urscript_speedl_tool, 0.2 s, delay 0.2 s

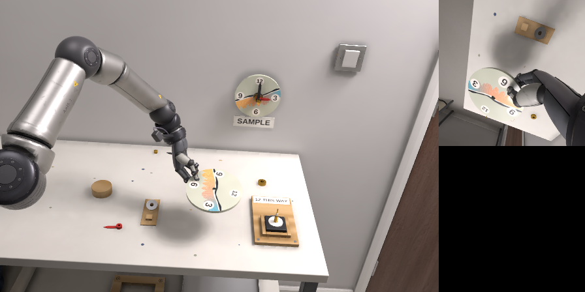R -10 684 911, 80 31 -51, -26 95 16, 0, tips 17 50 95, 21 64 106, 5 62 106, -8 34 55. Base. Camera 830, 3 54 84, 100 -6 0

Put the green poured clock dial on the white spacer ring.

speedl(in_tool([0.002, -0.032, 0.081, 0.00, -0.71, -0.23]), a=5)
rq_move(255)
set_thumb([0.000, 0.000, 0.000])
set_index([0.000, 0.000, 0.000])
set_middle([0.000, 0.000, 0.000])
set_ring([0.000, 0.000, 0.000])
set_base([0.000, 0.000, 0.00])
